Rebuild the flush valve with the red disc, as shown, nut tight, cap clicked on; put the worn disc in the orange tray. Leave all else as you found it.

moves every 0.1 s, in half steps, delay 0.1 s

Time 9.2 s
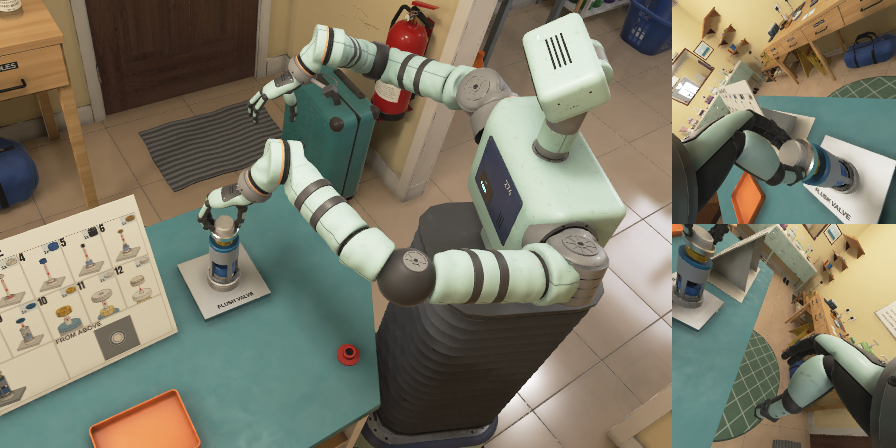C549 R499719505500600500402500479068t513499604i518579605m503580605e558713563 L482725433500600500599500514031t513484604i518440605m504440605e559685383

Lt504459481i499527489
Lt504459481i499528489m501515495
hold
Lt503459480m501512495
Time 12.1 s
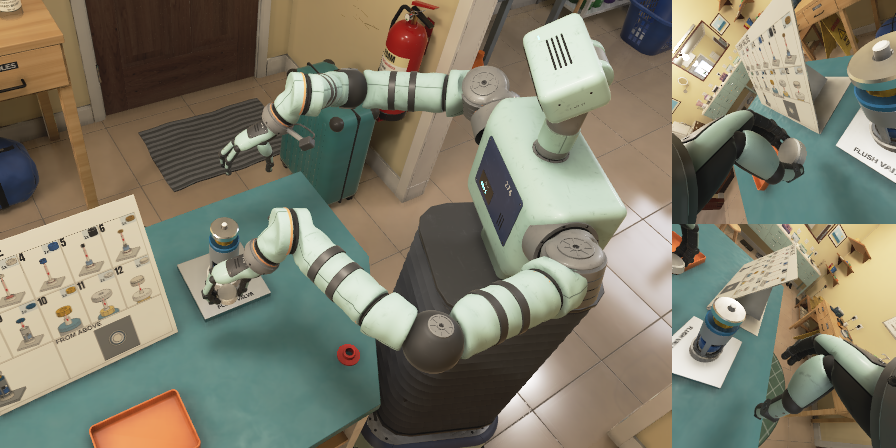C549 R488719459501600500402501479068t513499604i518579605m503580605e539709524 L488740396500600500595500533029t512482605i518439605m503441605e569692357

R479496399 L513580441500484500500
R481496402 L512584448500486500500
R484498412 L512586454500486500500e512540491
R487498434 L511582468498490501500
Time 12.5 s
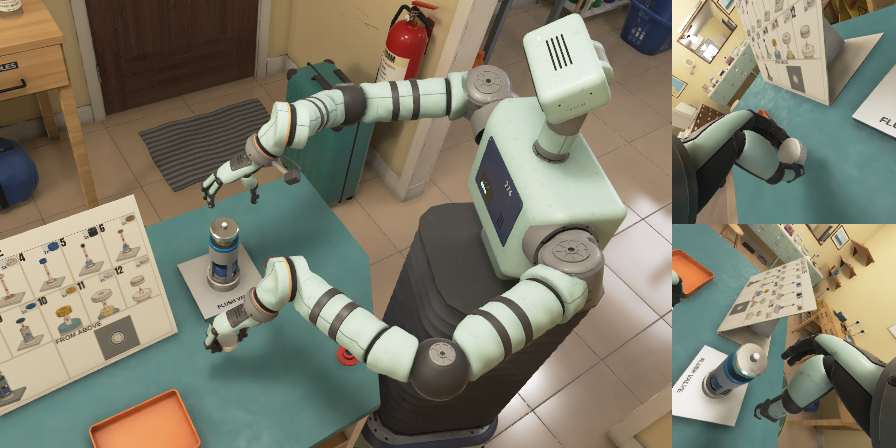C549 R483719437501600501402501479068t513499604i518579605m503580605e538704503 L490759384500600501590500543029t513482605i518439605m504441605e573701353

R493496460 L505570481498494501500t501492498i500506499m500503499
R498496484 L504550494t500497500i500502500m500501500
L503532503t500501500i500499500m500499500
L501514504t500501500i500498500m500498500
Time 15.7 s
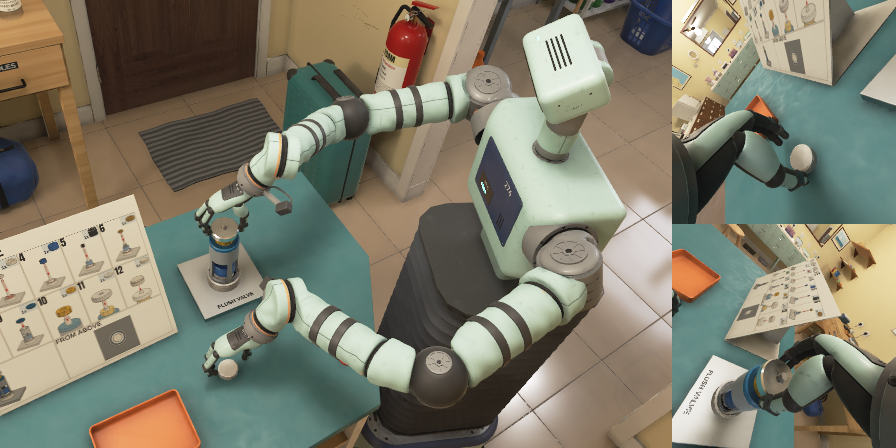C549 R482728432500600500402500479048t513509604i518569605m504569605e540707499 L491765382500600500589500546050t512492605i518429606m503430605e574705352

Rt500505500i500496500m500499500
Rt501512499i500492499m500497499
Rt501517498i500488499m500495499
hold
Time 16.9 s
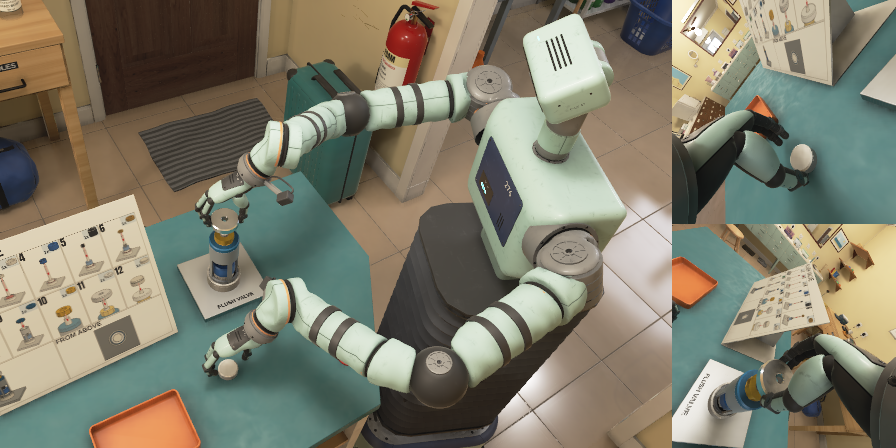C549 R482721432500600500402500479045t513510604i517567605m503568605e539703498 L491765382500600500589500546050t512492605i518429606m503430605e574705352

R503490503
hold
hold
hold
R507486508 L501480504500502500500
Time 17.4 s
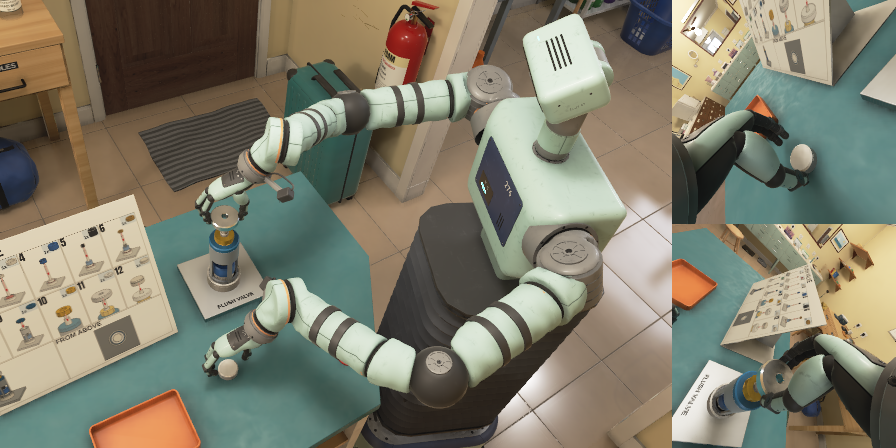C549 R482720432500600500402500479045t513510604i517567605m503568605e539703498 L491766382500600500589500546050t512492605i518429606m503430605e574705352

R513476516 L502462506500506500500
R530480538500502500500 L503446512500518500500
R544492558500504500500 L499436520500528500500e501466493
R551516570501504497500 L497434525500534500500
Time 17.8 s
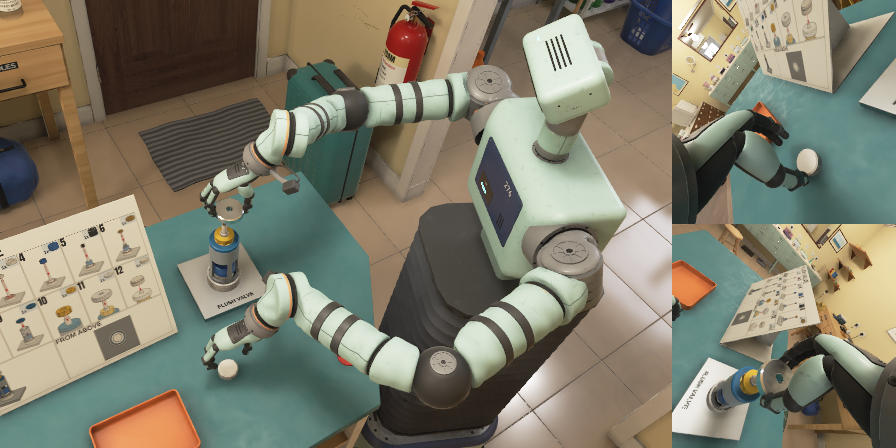C549 R486717437499600500402499480045t513510604i517567605m503568605e538705506 L491757383500600500593500537050t512492605i518429606m503429605e575699350

R555538573501506497500 L498436529500536500500
R551556570501506497500 L497440529500538500500
R547566563501506497500 L495444532500538500500
R544576556501506497500 L496446534500536500500
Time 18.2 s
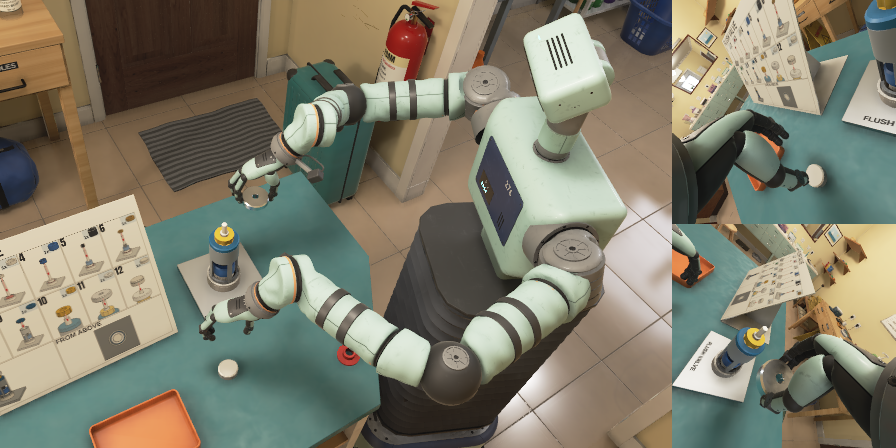C549 R497726452499600499401499484045t513510604i517567605m503568605e541717523 L490744389500600500600500509050t512492605i518429606m503429605e575694350

R541582550501506497500 L497448536500536500500
R536586546502506499500 L496448538502536499500
R531588539502506499500 L495450541502536499500
R527592535501508497500 L495454543500538500500
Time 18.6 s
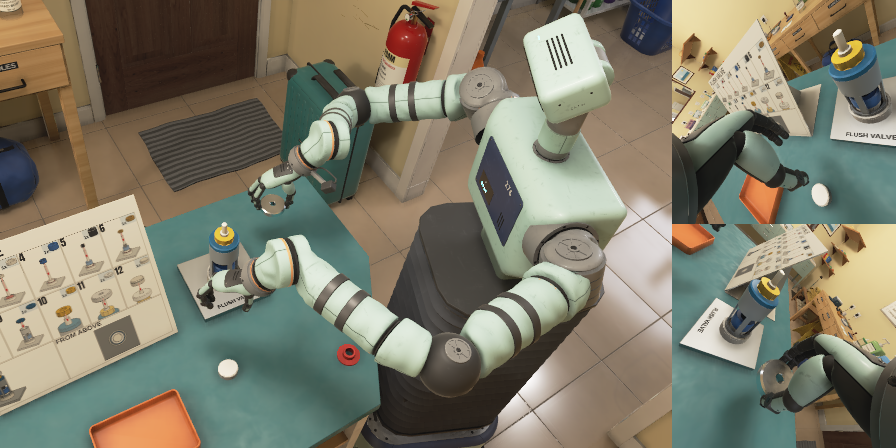C549 R505745463499600500401499488045t513510604i517567605m503568605e549729534 L488733397500600500598500481050t512492605i518429606m503429605e573690352

R522592528 L494454545501538502500
R516586517500504500500 L493458548501536502500
R511572511t501514499i500491499m500497500 L494462550500536500500
R506552504t500505500i500497500m500499500 L495464552500536500500
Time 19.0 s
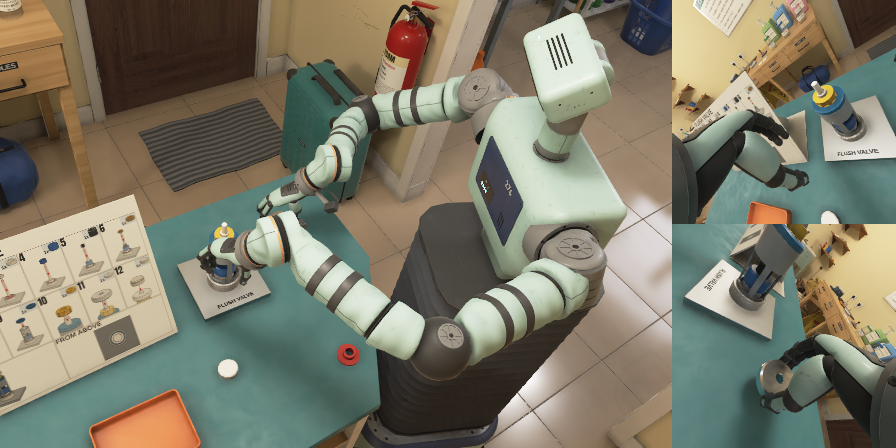C549 R509765468500600500400500493045t513510604i517567605m503568605e557739540 L486724408500600500589500454050t512492605i518429606m503429605e568689359

R503534501t500499500i500501500m500501500 L493468552500536500500
R503516501t500499500i500501500m500501500 L492474555500538500500
Rt500498500i500502500m500502500 L491480559500538500500
Rt500498500i500502500m500503500 L493490563501534502500
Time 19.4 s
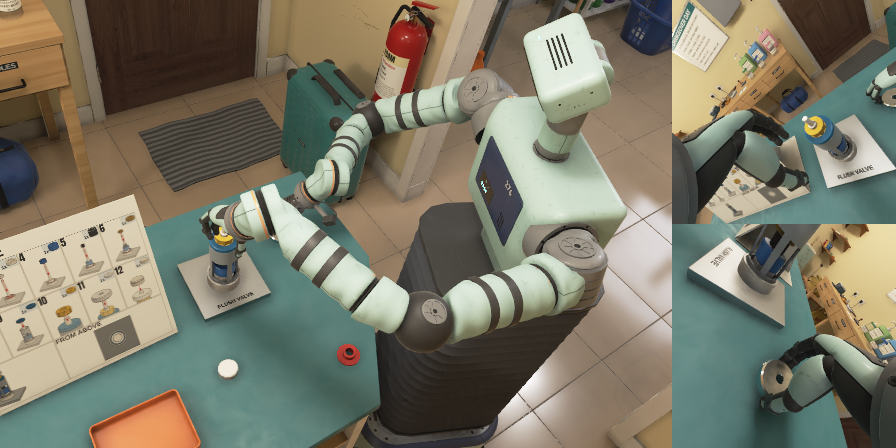C549 R509772469500600500400500493048t512508605i518569606m503569605e559740540 L484718420500600500572500430050t512492605i518429606m503429605e562688371

R502494499t500494500i500506500m500506500 L492500561501530502500
R502480499t500491500i500510500m500510500 L494510545500520500500
R502466499t500498500i500503500m500503500 L498518529498510501500
R499452496496500500500t500495500i500505500m500505500 L501512513
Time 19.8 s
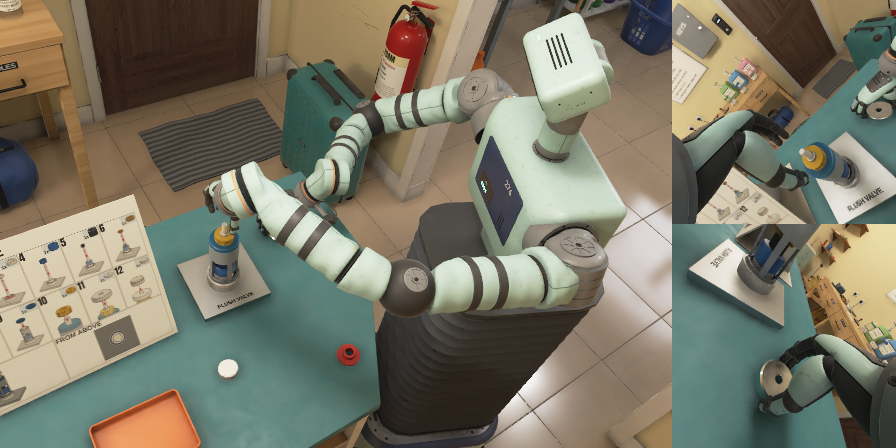C549 R509770469500600500400500493062t512502605i518576606m503576605e558739540 L482719432501600500557500418050t512492605i518429606m503429605e558689382

R493444494491500499500t500495500i500506500m500506500
R487452490480498497500m500506500
R480464488470498495500
R478470487465498494500
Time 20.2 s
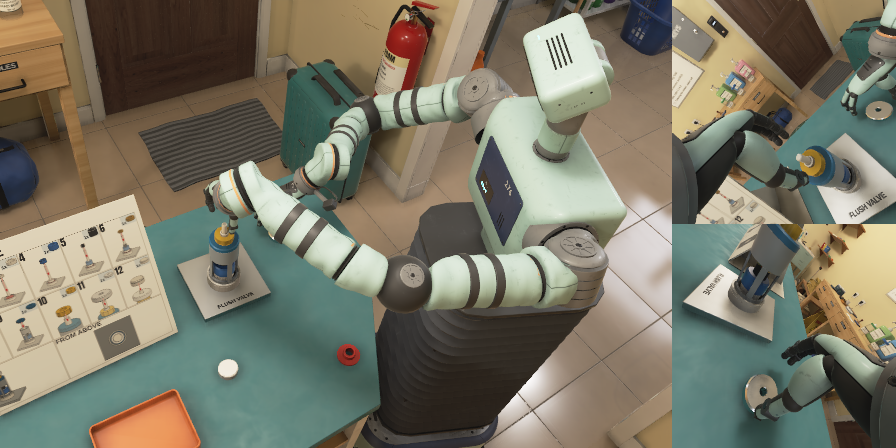C549 R507760467502599488400501492073t512497605i518583606m503582605e556737541 L482720432500600500556500417050t512492605i518429606m503429605e558690383

R478474487464496495500
R478478487464496497500
R477478485466496496500
R474478484466496496500
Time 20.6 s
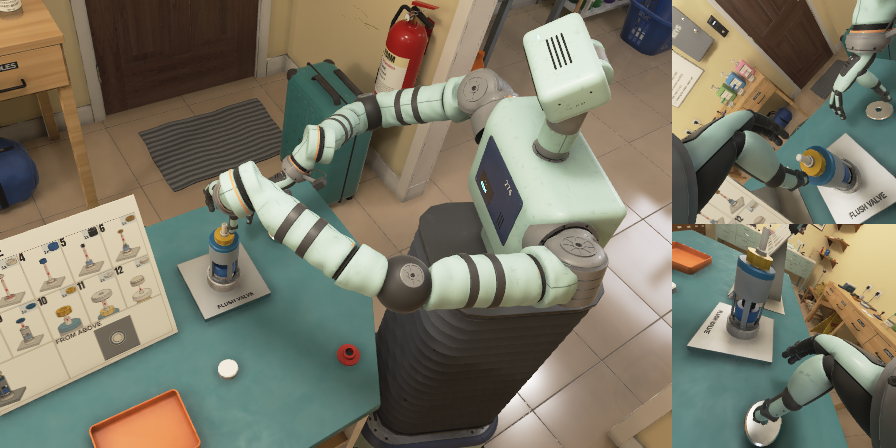C549 R501755463506593463401502489074t512496605i518583606m503582605e558738543 L481721433500600500556500417050t512492605i518429606m503429605e558690383

R476480484464498495500
R476480484464498495500
R476480484464498497500
R474482484464498497500
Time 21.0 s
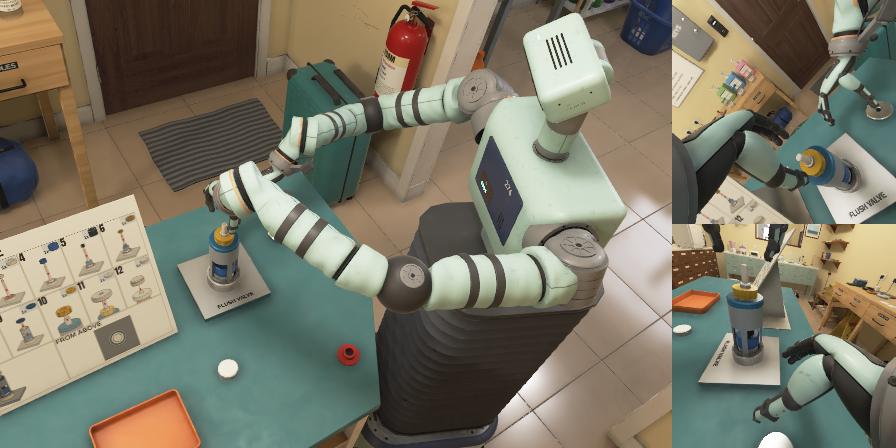C549 R495750458511579440401503485074t512496605i518583606m503582605e559740542 L481721433500600500556500417050t512492605i518429606m503429605e558690383

R474484482464496497500
R476484482464496495500
R476484482465498494500
R474484482466498496500
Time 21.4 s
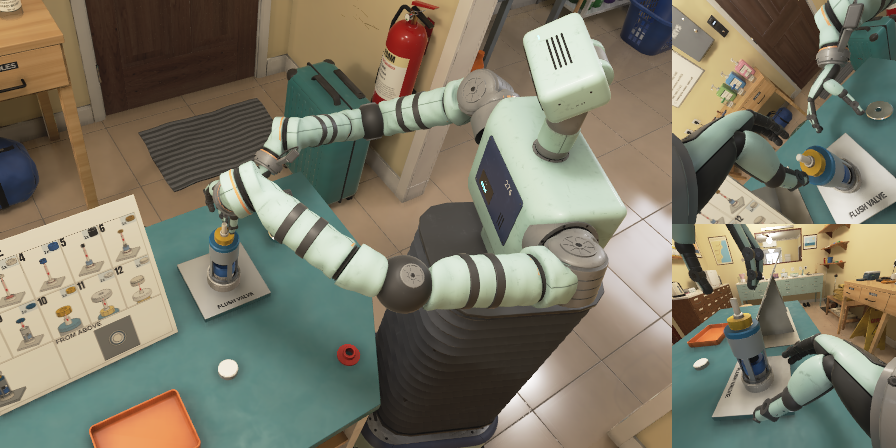C549 R489746454516559421402502482074t512496605i518583606m503582605e560743538 L481720433500600500556500417050t512492605i518429606m503429605e558690383

R475484480464498497500
R475484480464498497500
R475484480466498496500
R476484482475500497500
